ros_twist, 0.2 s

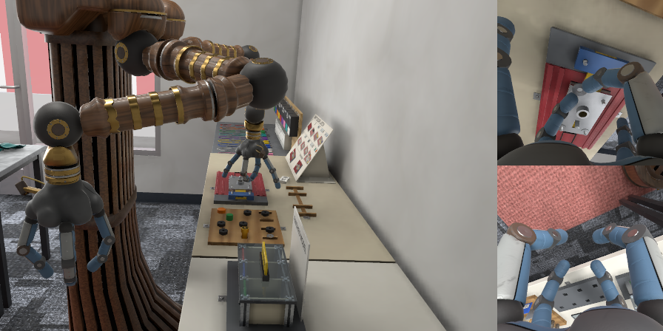R 48 -721 199, 0 0 -100, 94 34 0, 60, tips 0 -40 179, 40 0 179, 0 40 179, -40 0 179. L 441 176 86, 0 0 -100, -46 -89 0, 17, tips 0 18 162, 121 0 174, 0 -18 163, -121 0 175. Base. Camera 349 -1459 644, 5 96 -29, 100 -3 5

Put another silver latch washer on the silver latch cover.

right_twist: {linear: {x: 0.000, y: 0.000, z: 0.000}, angular: {x: 0.00, y: 0.00, z: 0.00}}
right_gripper: {position: 0.060}
right_thumb: {thumb_x: 0.000, thumb_y: 0.000, thumb_z: 0.000}
right_index: {index_x: 0.000, index_y: 0.000, index_z: 0.000}
right_middle: {middle_x: 0.000, middle_y: 0.000, middle_z: 0.000}
right_ring: {ring_x: 0.000, ring_y: 0.000, ring_z: 0.000}
left_twist: {linear: {x: -0.007, y: 0.149, z: -0.024}, angular: {x: -0.02, y: -0.02, z: -0.10}}
left_gripper: {position: 0.002}
left_thumb: {thumb_x: 0.000, thumb_y: 0.000, thumb_z: 0.000}
left_index: {index_x: 0.000, index_y: 0.000, index_z: 0.000}
left_middle: {middle_x: 0.000, middle_y: 0.000, middle_z: 0.000}
left_ring: {ring_x: 0.000, ring_y: 0.000, ring_z: 0.000}
cmd_vel: {linear: {x: 0.000, y: 0.000}, angular: {z: 0.00}}
